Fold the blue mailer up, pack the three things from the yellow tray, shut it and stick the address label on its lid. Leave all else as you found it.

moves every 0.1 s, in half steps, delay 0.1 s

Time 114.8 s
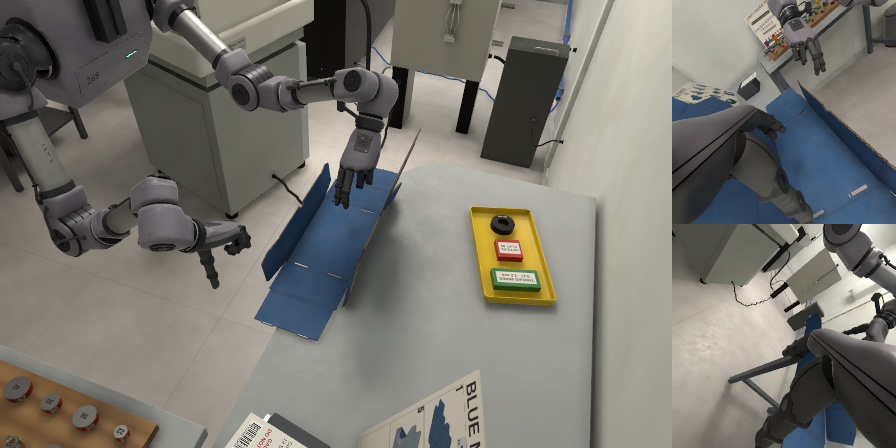C545 R443705427528596491537498593096t515488623i526606624m505606626r489540566l473538559e362696442 L509693474500600498538502593096t515512623i526395624m505394626r489460566l473462560e450660527

hold
hold
hold
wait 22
R502512496 L497522494
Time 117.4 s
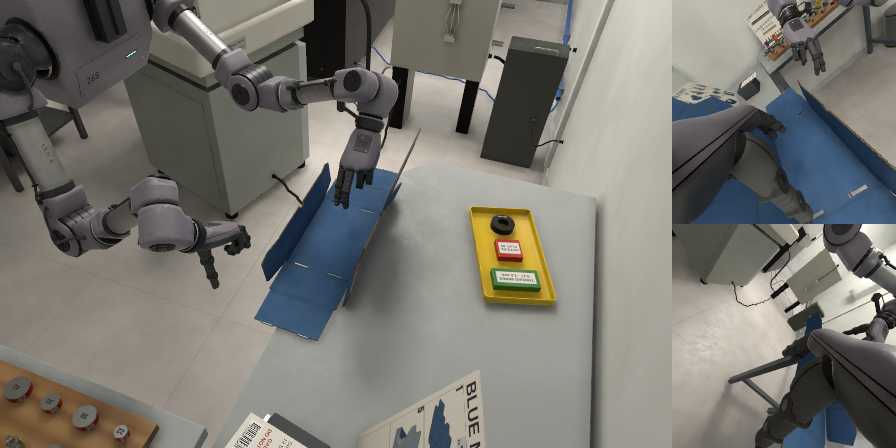C545 R443705427528596491537498593096t515488623i526606624m505606626r489540566l473538559e362696441 L509693474500600498538502593096t515512623i526395624m505394626r489460566l473462560e450660527

R503526495 L493544487
R505532496 L490556485
R506530497 L492554486
R508532498 L496554486
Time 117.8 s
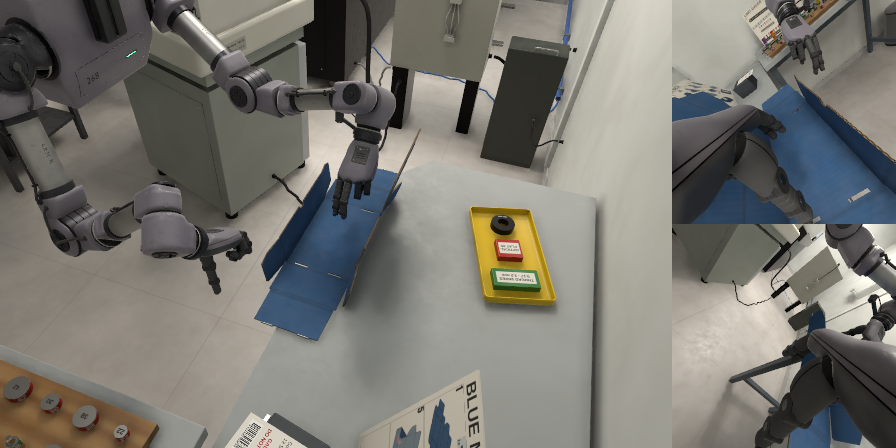C545 R444710426528596491537498593096t515488623i526606624m505606626r489540566l473538559e362696442 L508701472499600498538502593096t515512623i526395624m505394626r489460566l473462560e448662527

R508530498 L497554485
R505526498 L496550486
R504520497 L496546491
L498540495
